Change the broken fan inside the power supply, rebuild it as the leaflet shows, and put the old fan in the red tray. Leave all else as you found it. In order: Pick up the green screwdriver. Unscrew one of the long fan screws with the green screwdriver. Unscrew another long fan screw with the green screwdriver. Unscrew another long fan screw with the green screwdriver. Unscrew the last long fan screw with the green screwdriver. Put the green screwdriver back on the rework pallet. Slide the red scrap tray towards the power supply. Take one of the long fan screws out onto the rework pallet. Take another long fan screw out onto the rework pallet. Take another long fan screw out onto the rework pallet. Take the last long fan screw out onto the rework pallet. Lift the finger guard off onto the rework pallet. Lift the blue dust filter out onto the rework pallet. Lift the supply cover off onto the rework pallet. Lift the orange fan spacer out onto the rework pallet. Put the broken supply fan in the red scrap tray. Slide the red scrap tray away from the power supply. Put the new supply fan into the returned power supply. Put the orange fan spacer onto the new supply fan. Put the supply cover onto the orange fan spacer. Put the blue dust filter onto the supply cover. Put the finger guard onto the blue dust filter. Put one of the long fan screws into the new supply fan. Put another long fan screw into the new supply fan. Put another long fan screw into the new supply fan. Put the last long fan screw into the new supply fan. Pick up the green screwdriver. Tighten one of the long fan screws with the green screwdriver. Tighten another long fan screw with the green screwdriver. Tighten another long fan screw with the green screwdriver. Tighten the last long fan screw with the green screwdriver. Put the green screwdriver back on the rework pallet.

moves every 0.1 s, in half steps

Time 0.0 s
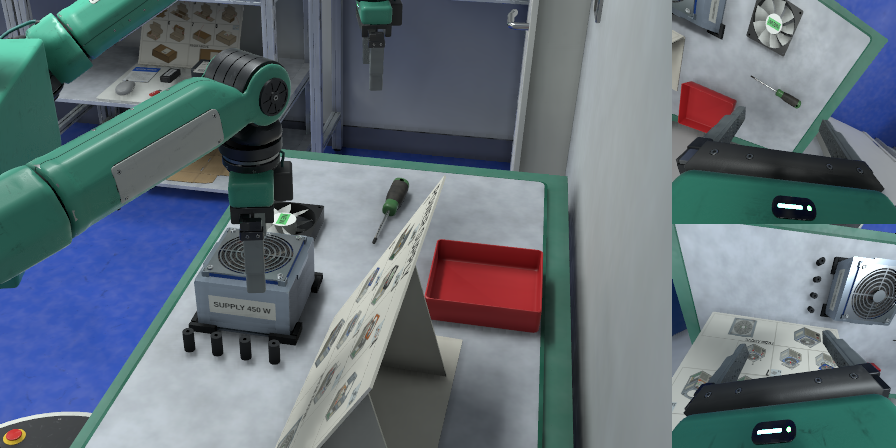C531 R477638464499600500494500600110e412597399 L516627588500600500494500600110e443587645

R497498501 L497498501
R497494501 L497494501
R497484503e505486502 L497486501e503490497
R498472504e505470502 L497472503e503476497
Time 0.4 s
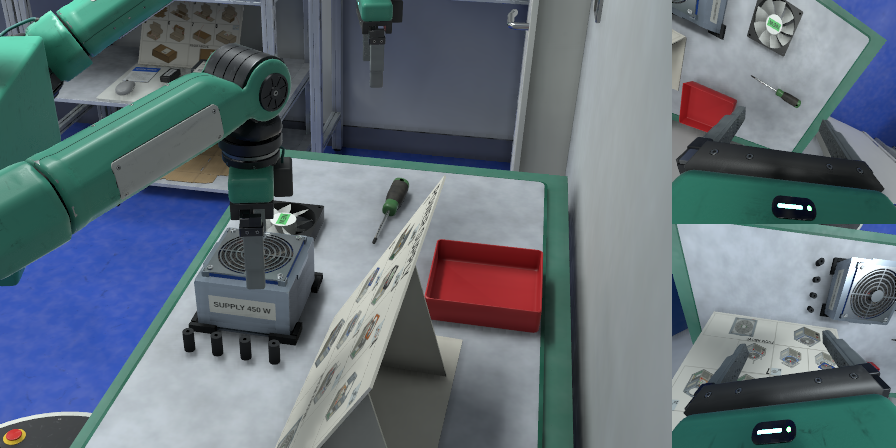C531 R477635464499600500494500600110e412596399 L517625587500600500494500600110e443586644

R497460503e505460504 L497460503e503466497
R497450501e505456504 L497452503e502460495
R497444501e505454504 L497446501e503458493
R497452501e505456504 L497452501e502460495
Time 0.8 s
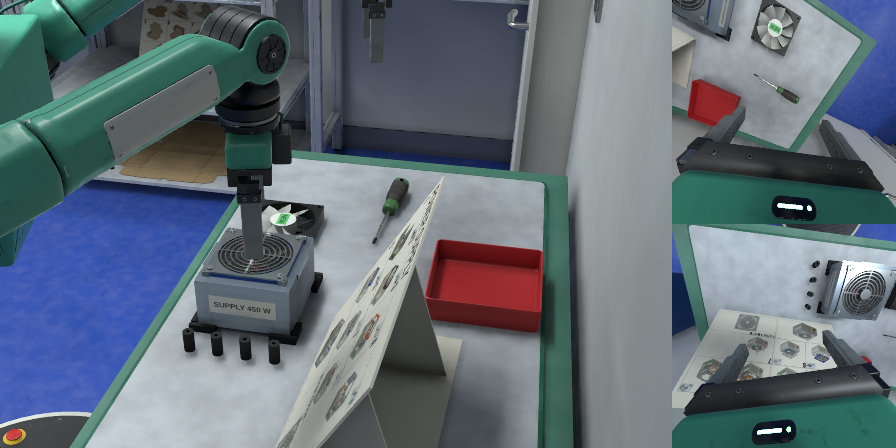C531 R477625464499600500494500600110e412587399 L516614588501600500494500600110e443577644

R499458502e505458502 L497458501e504462495
R499458502e505458502 L497460503e503462497
R497454503e504456502 L497456503e503460497
R497454503e504456502 L497456503e504460495
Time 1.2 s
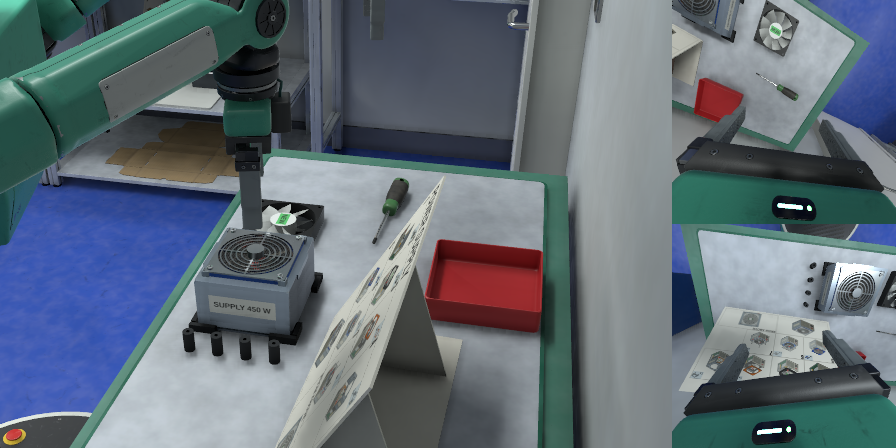C531 R477616464499600500494500600110e412577399 L516605588500600500494500600110e443567644

R497458503e504458502 L497458501e504462495
R497458501e504458502 L497458501e504462495
R497458501e504458502 L499458502e504462495
R497454501e505456504 L497456503e504460495
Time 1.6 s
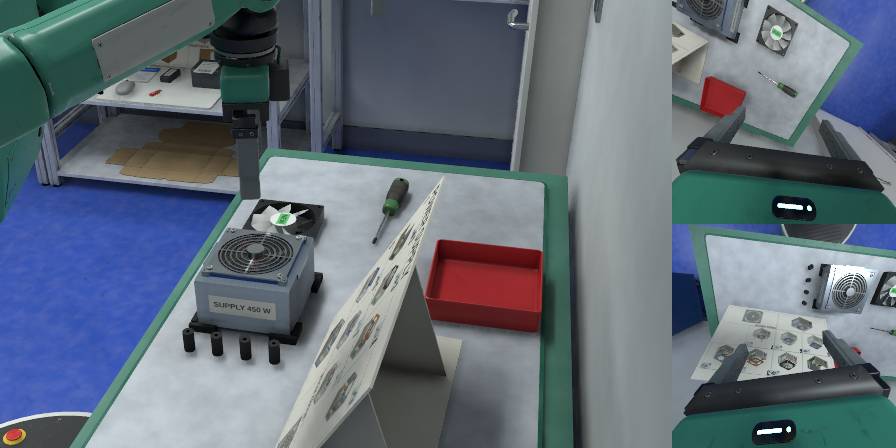C531 R477607464499600500494500600110e412568399 L517596588500600500494500600110e443558644

R497456503e505458504 L497458503e503462497
R497462503e505460502 L497462503e503464497
R497472501e504464502 L497472503e504468500
R499484502e504478502 L497484501e505482498
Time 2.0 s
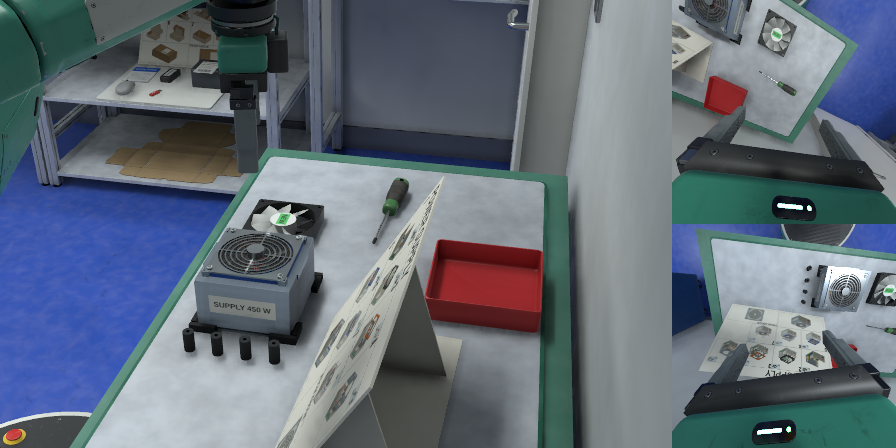C531 R477599463499600500494500600110e412559399 L516589588500600500494500600110e443549645

hold
hold
hold
L497496503
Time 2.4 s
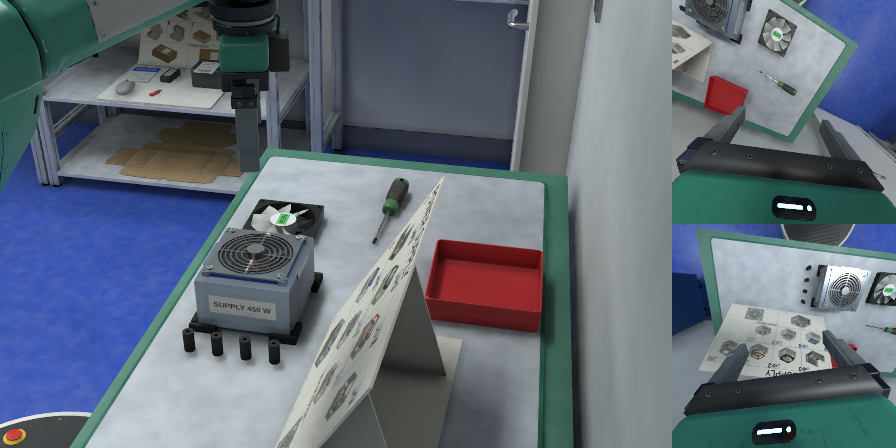C531 R478600464499600500494500600110e412559399 L517589587500600500494500600110e443549645

hold
B500505495
B502517481
B505531464
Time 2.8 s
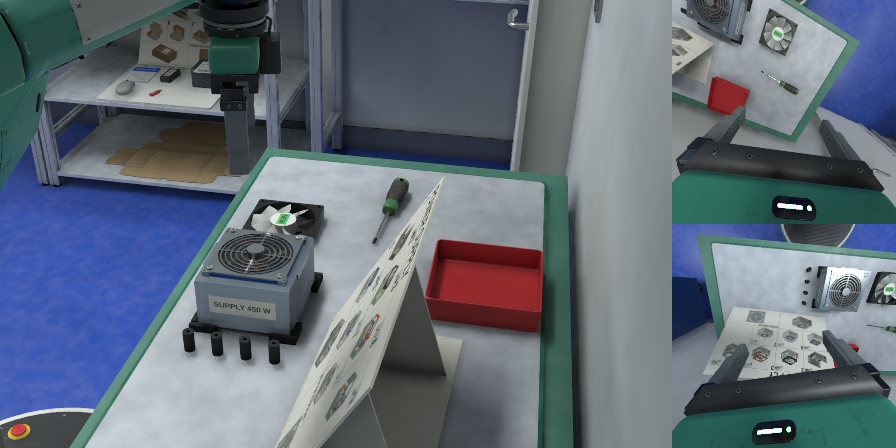C531 R475600463499600501497499600110e409558401 L518589585500600500497500600110e445549646

B507544450
B507552442
B508553440
B507548445
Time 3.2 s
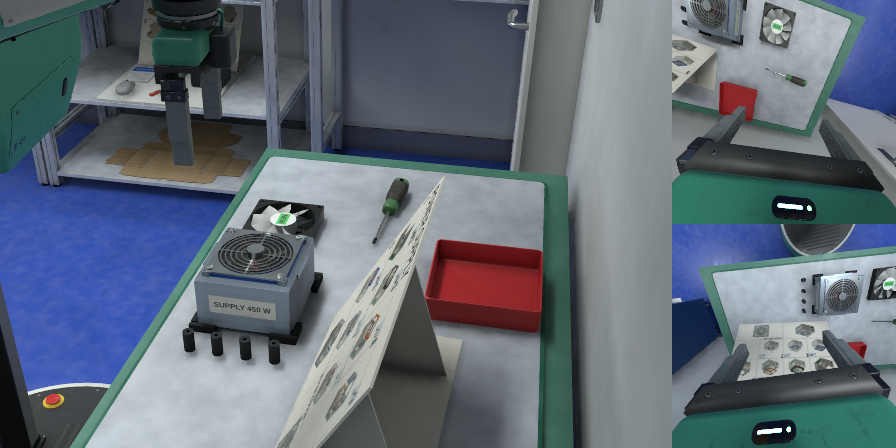C531 R461599466499600500515500599110e387558414 L526589579500600499516501599110e464549650

B506539455
B504524471
B501510488
hold
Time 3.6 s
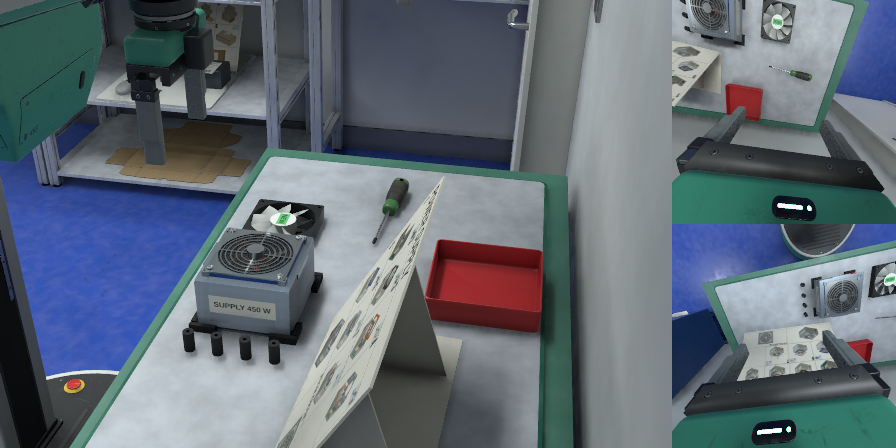C531 R457599467499600500523500597110e376559423 L529589575500600500523500597110e474549650

hold
hold
hold
hold
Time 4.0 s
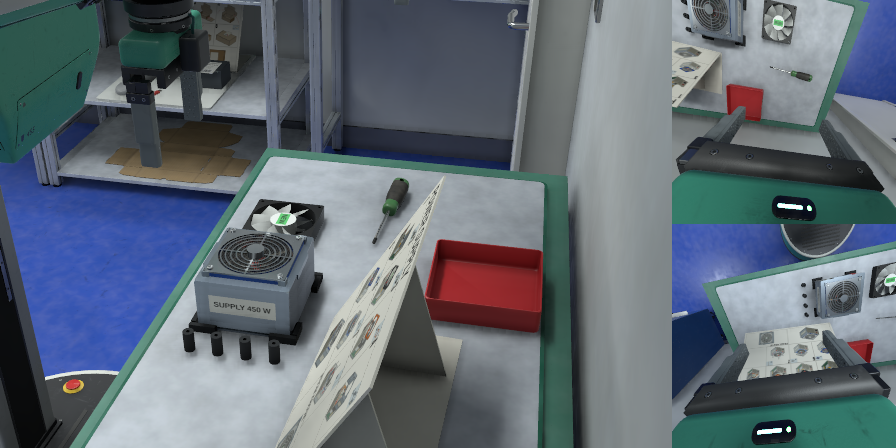C531 R456599466499600501522500597110e375559423 L529589574500600500523500597110e474549650

hold
hold
hold
hold
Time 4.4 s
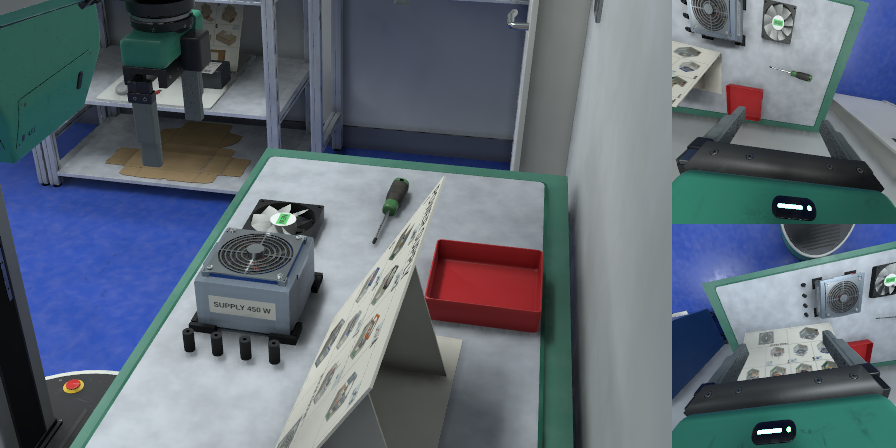C531 R456599466499600501522500597110e376558423 L529589574500600500523500597110e474549650

hold
L499500502
L496502498497496501500
L494502493493492501500
L492502488490490502500
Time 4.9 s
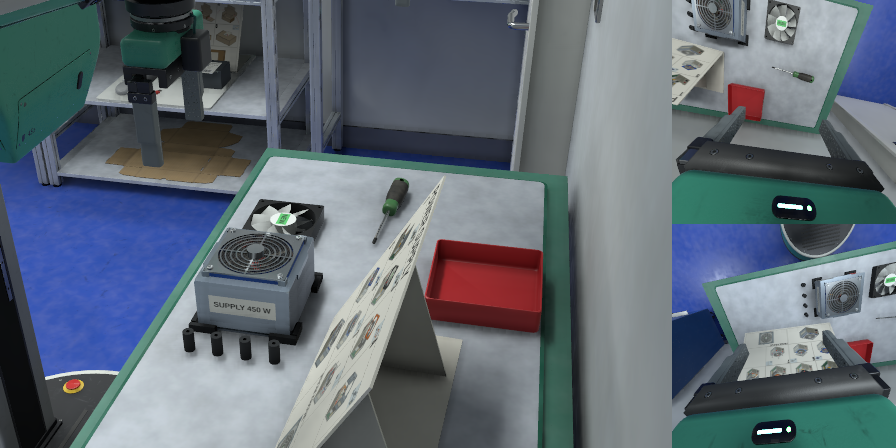C531 R456599466499600501522500597110e376558423 L528589573500600497520503598110e474549650

L490506484489488504500
L489508480487482505500e503504499
L487508475483478508500e502502501
L485506469481476509500e503508503
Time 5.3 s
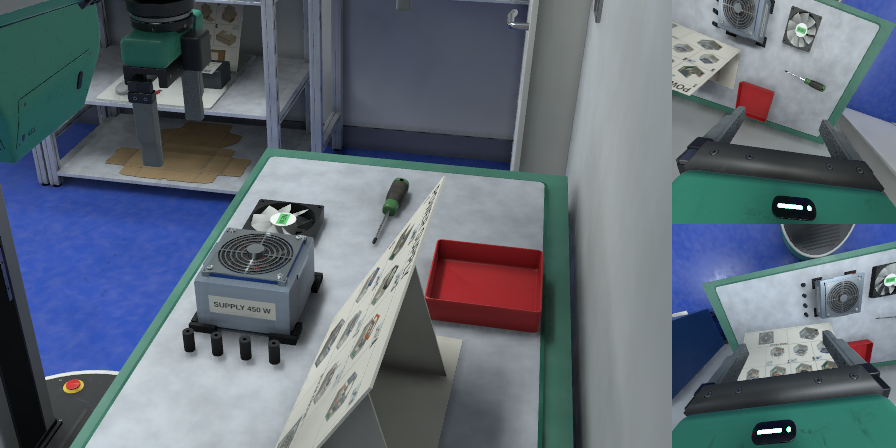C531 R456599466499600501522500597110e376558423 L527591569497599489509511599110e474550651

L483504464477472512500e505512504
L482504461476468515500e504512506
L480502458475464517500e506512507
L479500455475460522500e506514507
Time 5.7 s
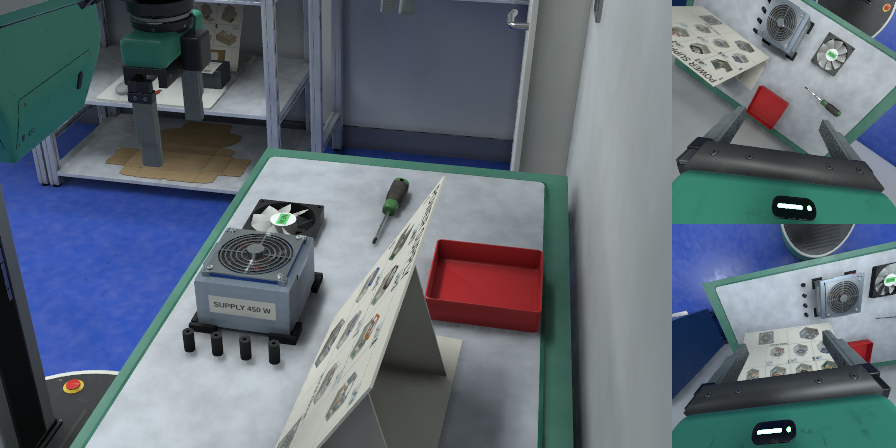C531 R456599466499600501522500597110e376558423 L523592559491594468480529594110e475551653

L478494453472456527500e505514509
L476490452470454533500e507516510
L478486451469452539500e506518511
L478482451471448544500e503516512
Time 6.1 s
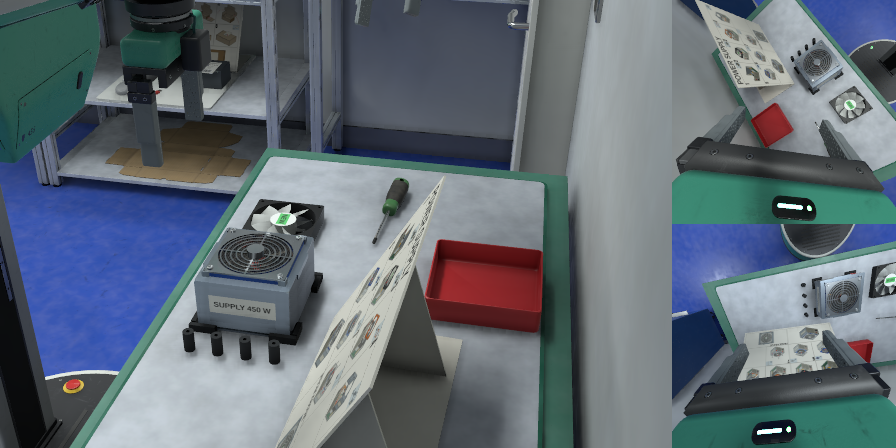C531 R456599466499600501522500597110e376558423 L518591547484582445442537572110e475554656

L482476452471446550500e505518513
L485470456470444557500e506522516
L489466460471444564500e504520515
L492464464473444569500
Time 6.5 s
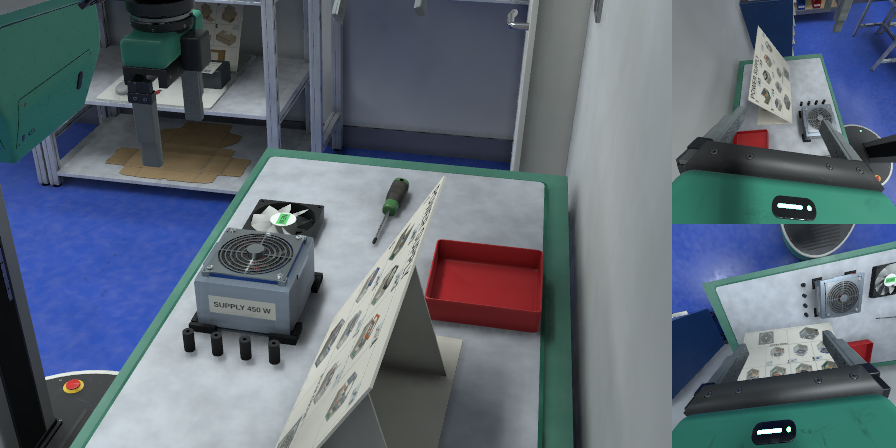C531 R456599466499600501522500597110e376559423 L515585537481560422407514533110e476557660

L501462468473444575500
L507462475472446582500
L515462482471446588500
L523464488473446593500
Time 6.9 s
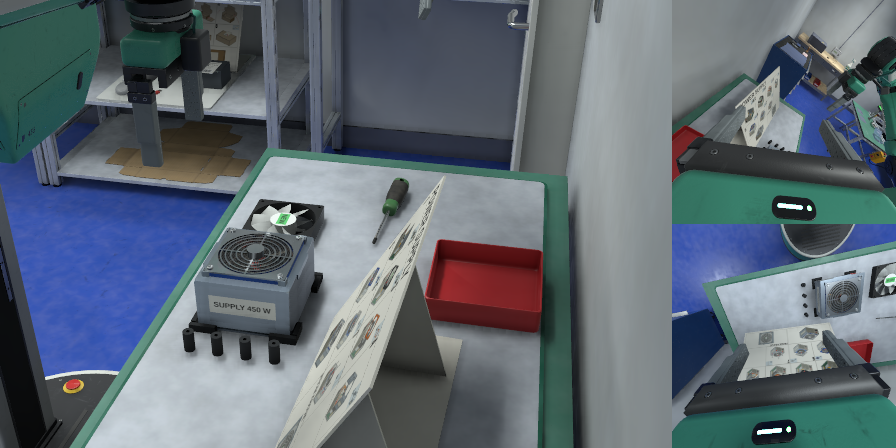C531 R456599466499600501522500597110e376559423 L517577530489533406410456495110e476561664

L530472496472450597500
L535478505470452601500
L543486513471452603500
L546496519470454605500
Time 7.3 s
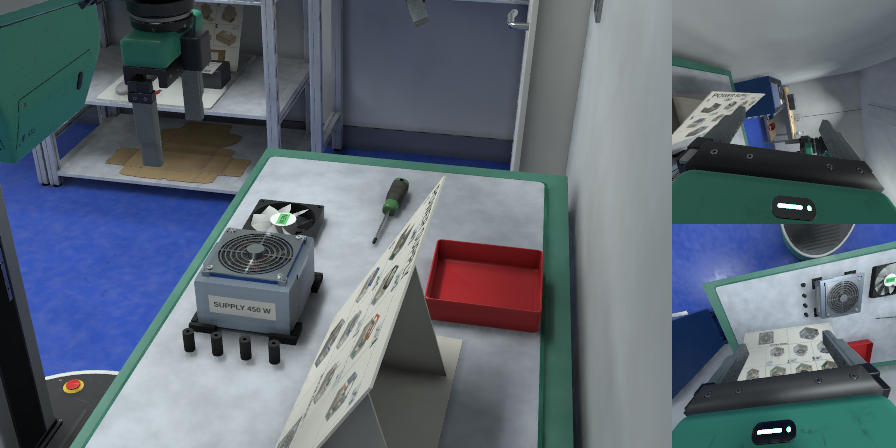C531 R456599466499600501522500597110e376559423 L526572530510511401472405487110e476564668

L548508526468456604500
L547522532467454606500
L546532538467456606500
L542544543466456605500e501524518
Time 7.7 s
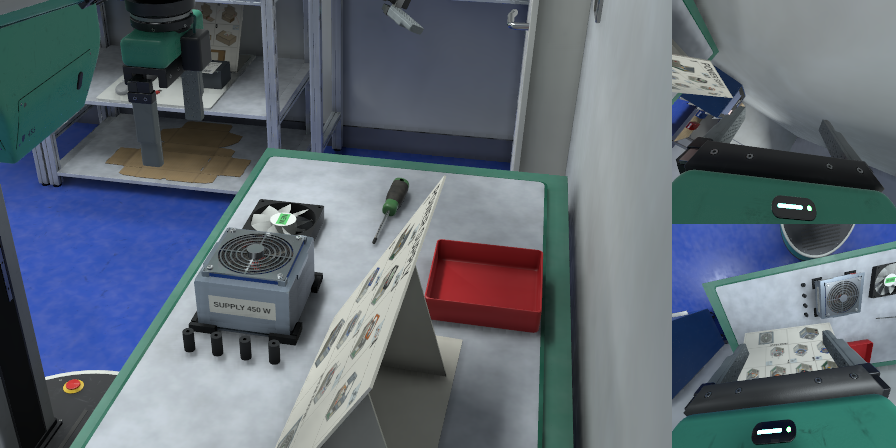C531 R456599466499600501522500597110e376559423 L535576536534506406543410509110e476568673

L536554547465454603500e500520515
L532564552464452600500e498516514
L520572553466452594500e498516514
L512578556468450591500e498516514
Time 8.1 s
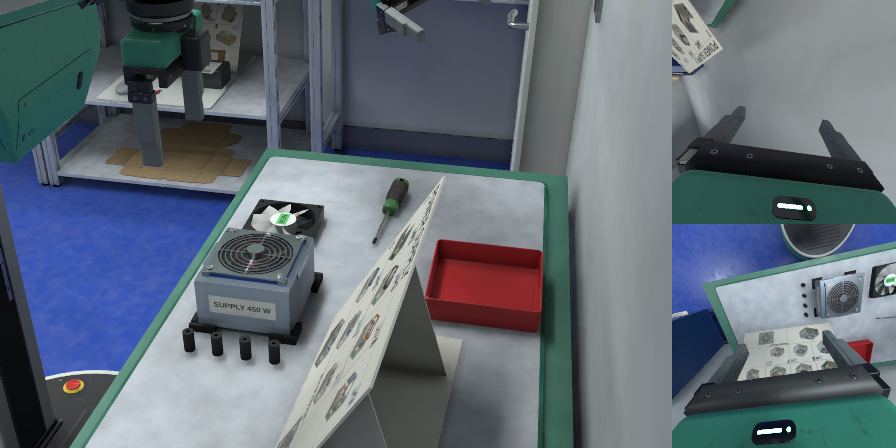C531 R456599466499600501522500597110e376558423 L544591548558521421581480555110e475572677

L507584558469446589500e499516513
L501588560469442587500e499512506
L500588564471438583500e501514503
L502584564475432579500e506518496
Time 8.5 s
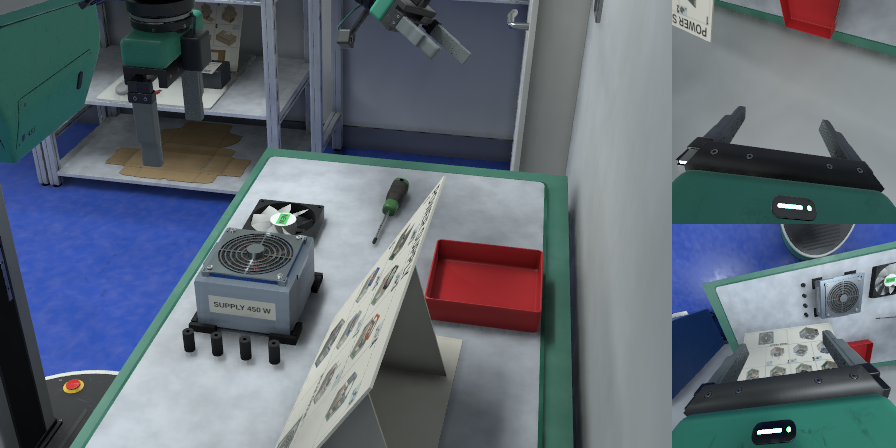C531 R456599466499600501522500597110e376559423 L545611561566548442542541581110e474576680

L502576563483432571500
L500570557490434566500
L494562552493436560500e515522476
L484552545495440555500e515526476
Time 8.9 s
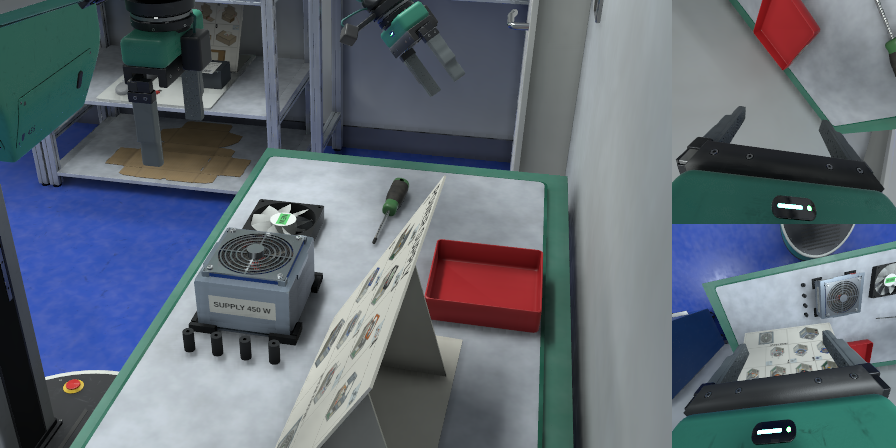C531 R456599466499600501522500597110e376558423 L545627573557576468473554580110e477580677

L475546541499448550500e513518477
L468540536501452547500e513518477
L464530532503456543500e513520477
L462526527503460541500
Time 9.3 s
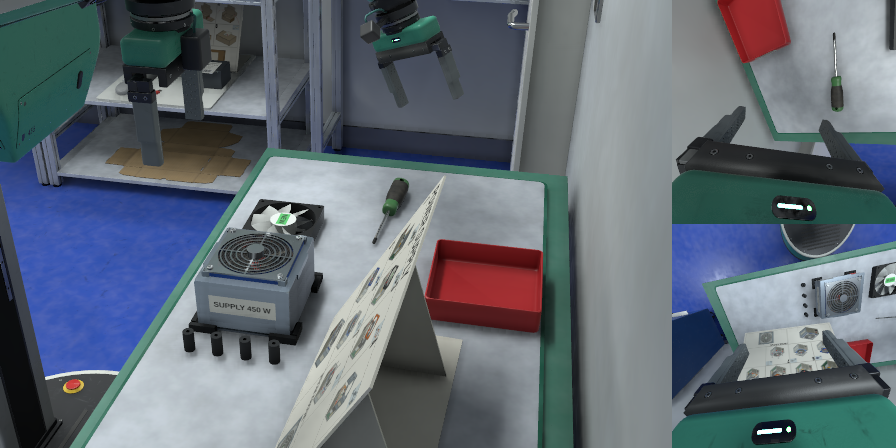C531 R456599466499600501522500597110e376558423 L540635580538591484433539563110e479584673

L463520523506464536500
L464514521506470531500e507512484
L466510517506476527500e506514487
L470506513505480522500e506512487
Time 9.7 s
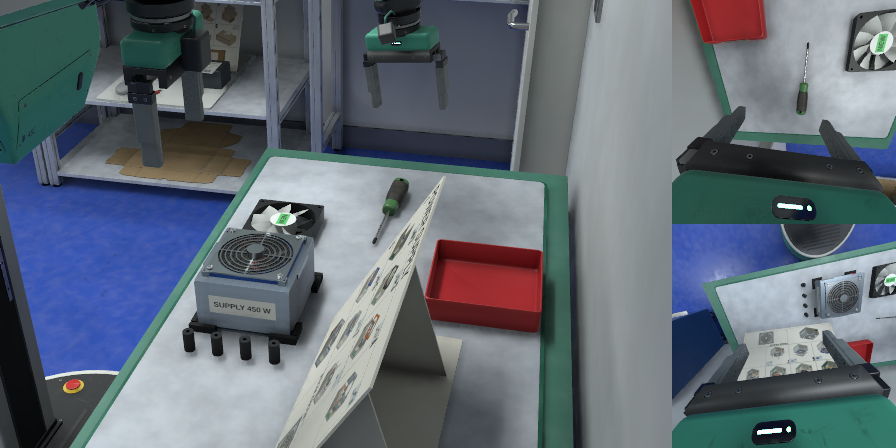C531 R456599466499600501522500597110e376559423 L532640586513599496410514542110e480586671

L474502510504484520500e506510487
L479502508504488515500e505508489
L486502507504490511500e505508489
L491500505503494508500
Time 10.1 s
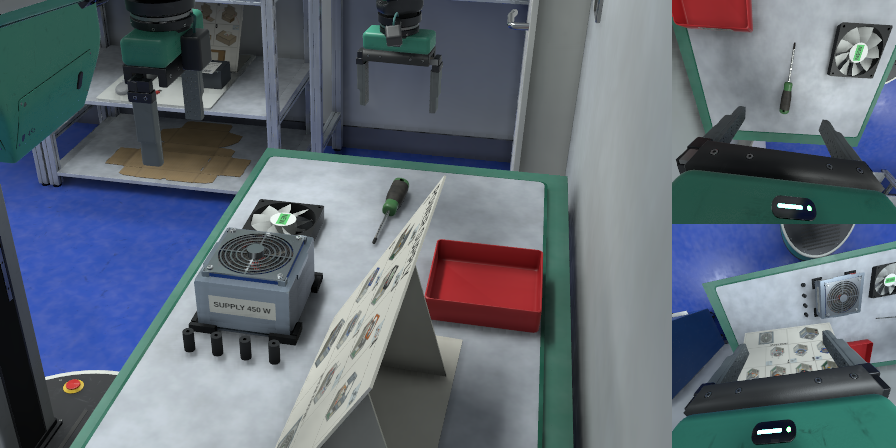C531 R456599466499600501522500597110e376558423 L527641587501600500406501533110e481588669

L494498504
hold
hold
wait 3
L497498503
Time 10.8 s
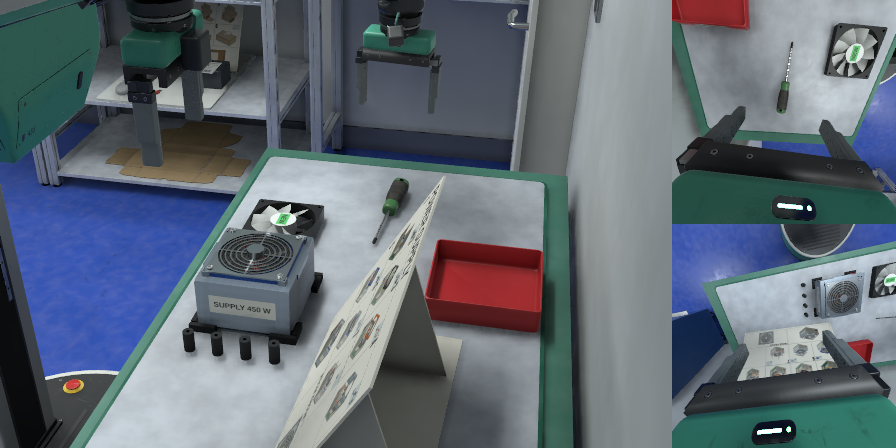C531 R456599466499600501522500597110e376558423 L527641587500600500405499532110e481588669

hold
hold
R503498508497516501497 L498526504500500500488
R509500513493536501491 L498556504500500500468
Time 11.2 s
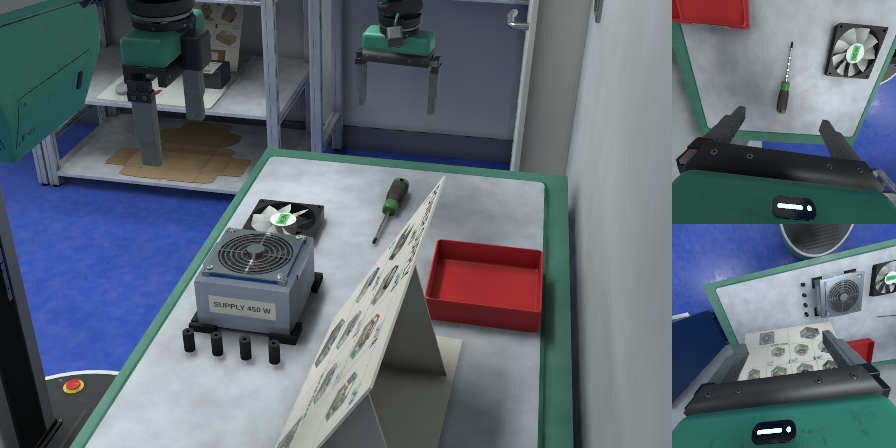C531 R457599467499600500527500596107e376558423 L527643587500600500405500532109e481589669

R514500517489552504500 L498582504
R517500521489562506494e539462526 L498596504499500497474
R516500523490566508500e542458532 L499598502
R513498524490566508494e544462533 L497592503
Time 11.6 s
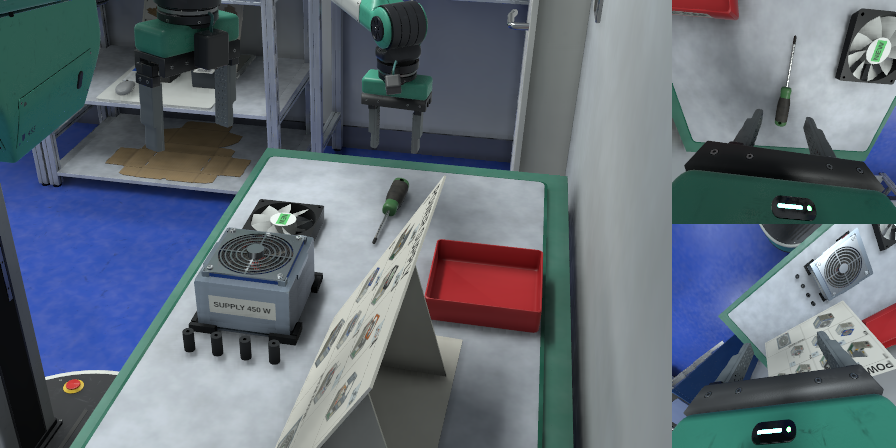C531 R461600471492599493566510574095e384550428 L527663588500600500405500532061e481599669

R513498524491566509500e544468533 L497572501
R513498524491566509494e545470536 L497548501
R515500524492566512500e543474535 L497524501
R514498526496568514494e544480533
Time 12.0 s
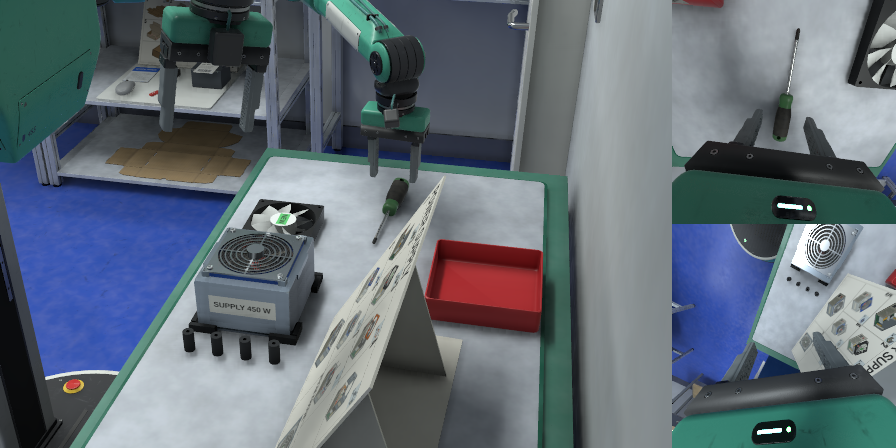C531 R464600476480598494592521532083e393544435 L527675588500600500405500532061e481604668

R514498528499568513500e540484529
R515500529499566513495e534488526
R515500529501566513500e533492524
R515500529503568512494e527496519
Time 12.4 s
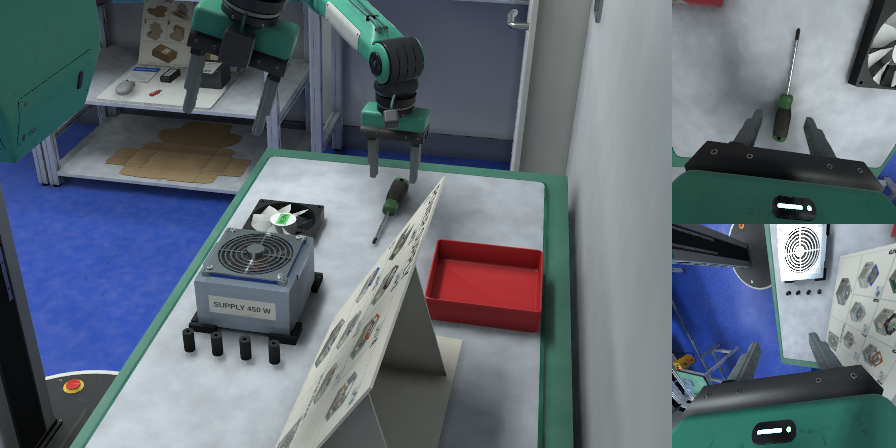C531 R468600482469595506593531483072e400541441 L527675588500600500405500532061e481604668

R517498530506568511500e524512506
R519498531506566511494e522524495
R520498529508566510500e517522492
R520500529508566510495e508528486
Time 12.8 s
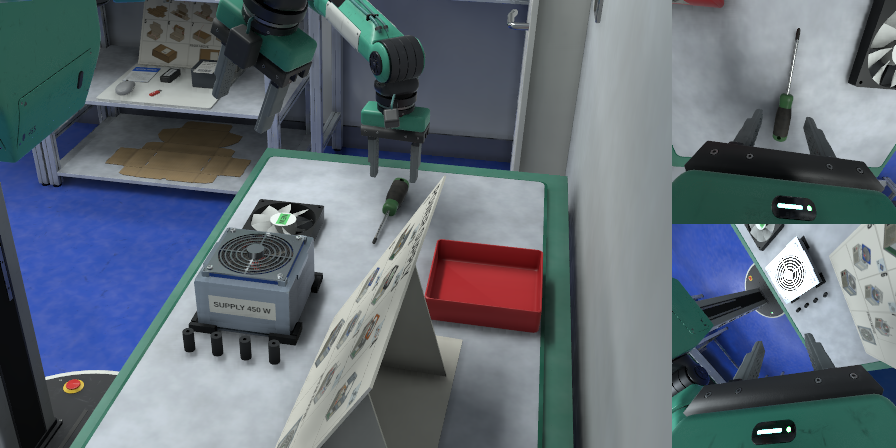C531 R472600487468592523574540445060e403543441 L527675588501600500405501532061e481604668

R518504528509562509500e504532482
R517510525511554505500e502538477
R510524516507534503500e505536480
R502534505
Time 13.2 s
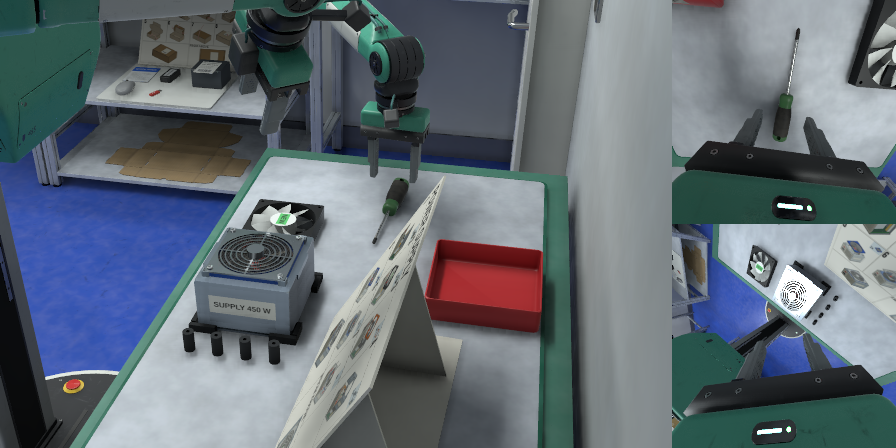C531 R477602493477588542542548423055e402551436 L527675588501600500405501532061e481604669

R499524502
hold
hold
hold
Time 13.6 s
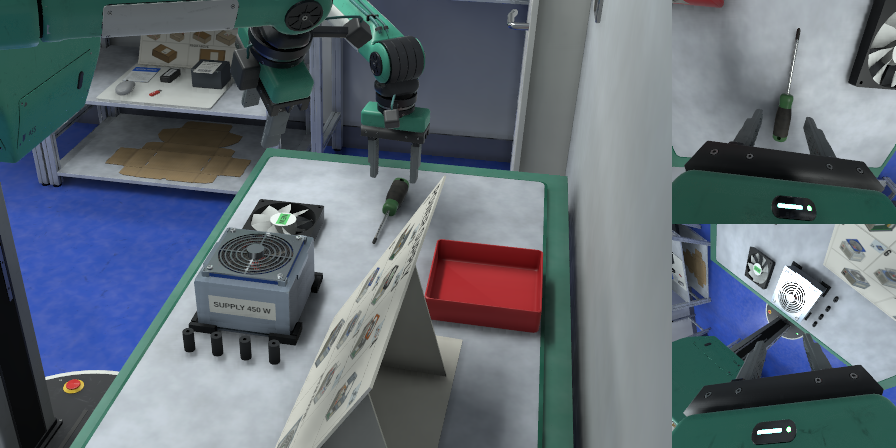C531 R477606493477588543540548422055e403552435 L527675588500600500405500532061e481604668

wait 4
R497498503
hold
R497498503
hold
hold
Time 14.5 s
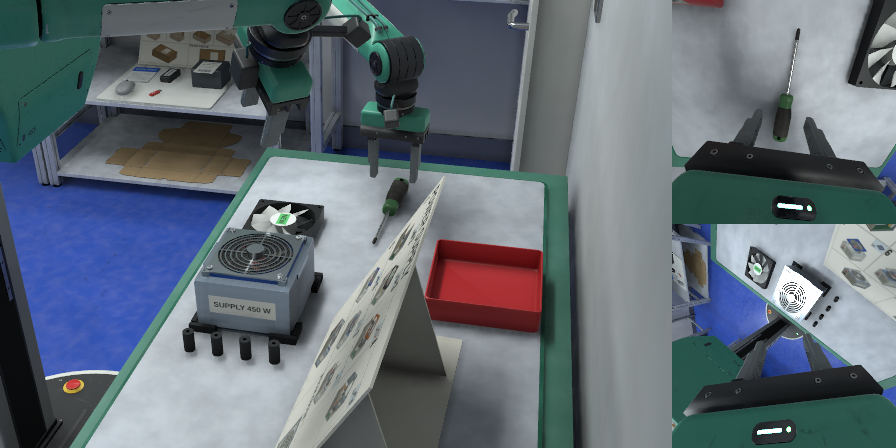C531 R477606493478588543540548422055e403552435 L527675588500600500405500532061e481604668

L497522501500496500500
L497544501500494500500
R497498501 L497554501500494500500e501524487
L497552501500494500500e501522487
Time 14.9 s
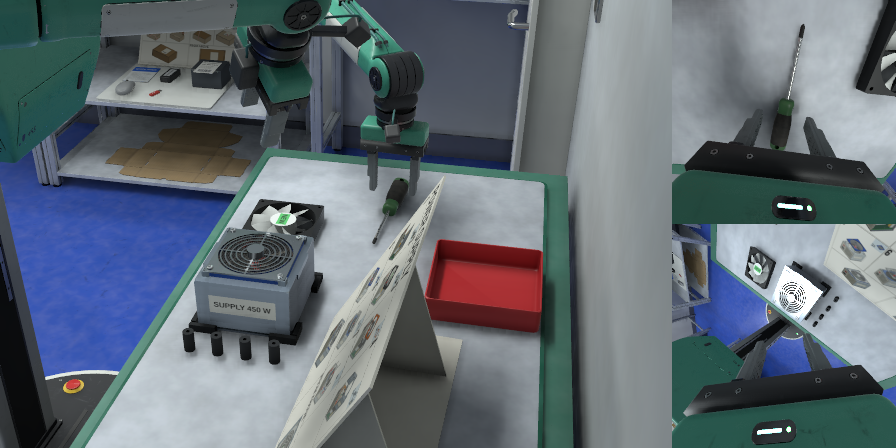C531 R477606493478588543540548422055e402552435 L527683588500600500404500529061e481608667

L499546502e501522487
L498538504
L497522501
L497506501
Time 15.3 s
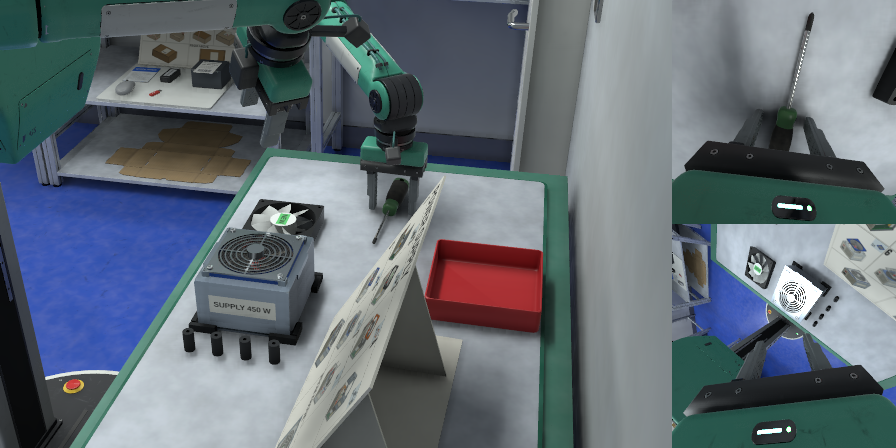C531 R477606493478588543540548422055e402552435 L527692588500600500404500527061e481612666

hold
L497498501500500500460
L497498501500500500460
L499498502500500500460
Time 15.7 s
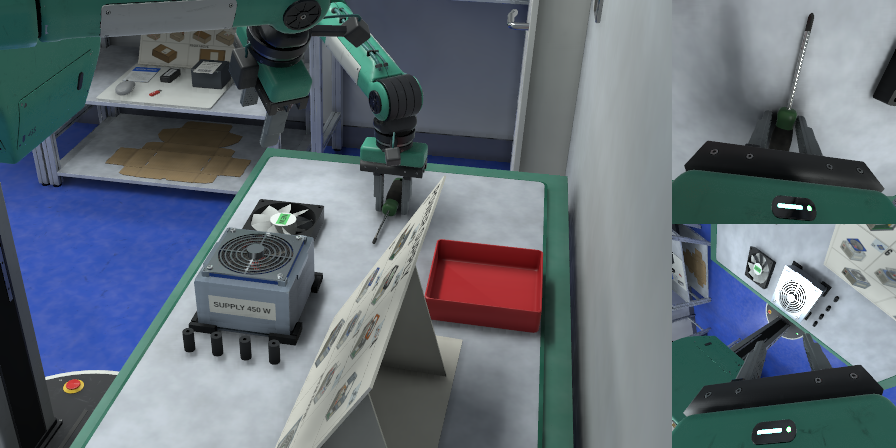C531 R477606493478588543540548422055e402552435 L527692588500600500404500527028e481612666

L499498502500500500472
hold
hold
L497474501
